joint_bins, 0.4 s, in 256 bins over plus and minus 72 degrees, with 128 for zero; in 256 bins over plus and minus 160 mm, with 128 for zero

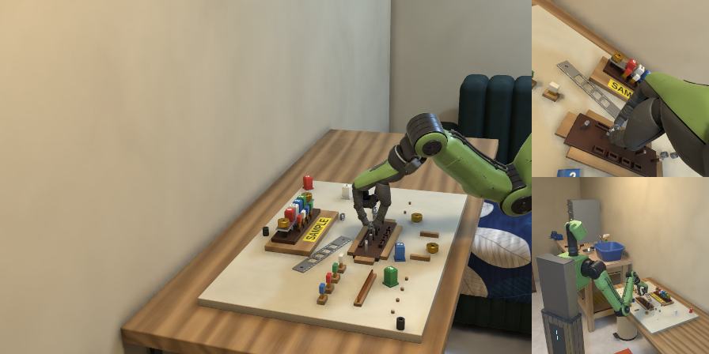R joints 9 25 124 -103 39, 472 -314 905, 1 -3 -100, 80 -60 2, 2, tips 15 33 125, 16 57 126, 6 44 69, -10 41 61. Torso joints 688. Base. Camera 892 950 1491, -15 -93 -34, -98 18 -5

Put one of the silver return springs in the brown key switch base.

127 128 127 129 129 0 128 128 128 128 128 128 128 128 128 128 128 128 128 128 128 128
